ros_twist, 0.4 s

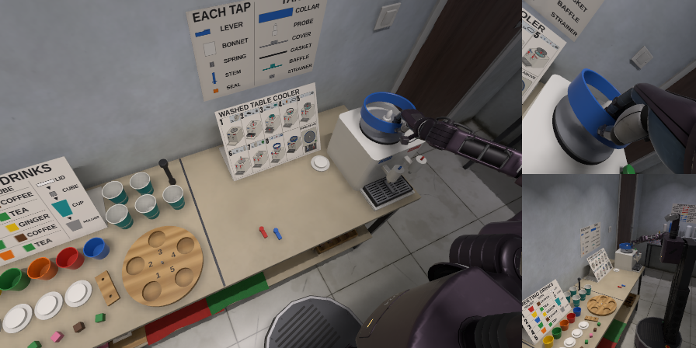R 411 -542 307, 27 -20 -94, 78 -53 33, 2, tips 13 32 104, 19 47 105, 5 46 105, -9 36 47, -18 35 43. Base. Camera 230 212 988, 40 -35 -85, -63 -77 2

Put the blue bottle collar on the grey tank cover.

twist: {linear: {x: 0.001, y: 0.002, z: -0.061}, angular: {x: -0.04, y: 0.03, z: -0.02}}
gripper: {position: 0.000}
thumb: {thumb_x: 0.000, thumb_y: 0.000, thumb_z: 0.000}
index: {index_x: 0.000, index_y: 0.000, index_z: 0.000}
middle: {middle_x: 0.000, middle_y: 0.000, middle_z: 0.000}
ring: {ring_x: 0.000, ring_y: 0.000, ring_z: 0.000}
little: {little_x: 0.000, little_y: 0.000, little_z: 0.000}
cmd_vel: {linear: {x: 0.000, y: 0.000}, angular: {z: 0.000}}
